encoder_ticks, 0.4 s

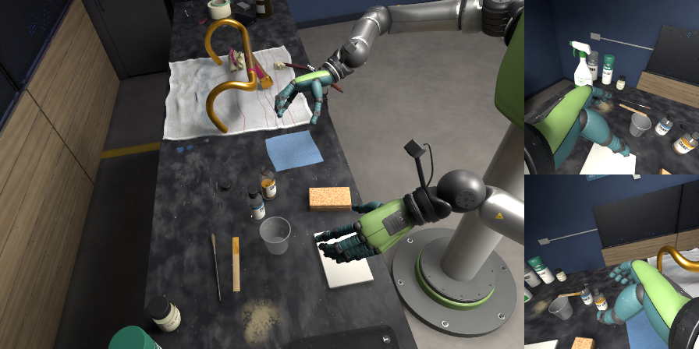R joints 69 49 -64 106 29 -55 111, 681 -158 209, 52 61 -60, 83 -53 19, 73, tips 15 3 124, 21 91 126, 4 91 125, -12 91 122, -27 92 108. L joints 64 42 -51 94 41 -57 88, 719 179 201, 42 -60 -68, -87 -47 -12, 96, tips 15 12 123, 21 -106 124, 4 -106 125, -13 -107 122, -28 -104 102. Camera 924 542 825, -12 -66 -75, -95 30 -11
2834,2602,1324,3259,2374,1424,3311,73,15,3,124,21,91,126,4,91,125,-12,91,122,-27,92,108,2781,2528,1468,3118,2512,1402,3044,96,15,12,123,21,-106,124,4,-106,125,-13,-107,122,-28,-104,102

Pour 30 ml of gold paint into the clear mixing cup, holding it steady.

2675,2534,1382,3206,2092,1488,3563,73,15,3,124,21,91,126,4,91,125,-12,91,122,-27,93,108,2667,2440,1512,3060,2310,1526,3222,96,15,12,123,21,-106,124,4,-106,125,-13,-107,122,-28,-104,102
